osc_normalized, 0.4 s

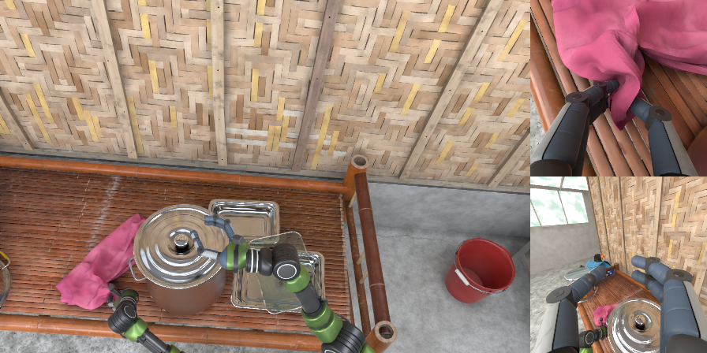R 450 495 694, 59 81 4, 81 -59 0, 35, tips 0 -27 146, 12 26 147, -12 26 146. L 502 855 25, 34 55 -76, 85 -53 0, 0, tips 0 5 146, 12 -7 148, -12 -7 147. Camera -176 384 1783, 60 -3 -80, 4 -100 7

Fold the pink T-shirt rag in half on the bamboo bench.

[0.000, 0.000, 0.000, 0.000, 0.000, 0.000, 0.45, 0.000, 0.000, 0.000, 0.000, 0.000, 0.000, 0.000, 0.000, 0.000, -0.085, -0.079, 0.002, 0.000, 0.000, 0.000, 1.00, 0.000, 0.040, 0.033, 0.000, -0.032, 0.020, 0.000, -0.032, 0.020]
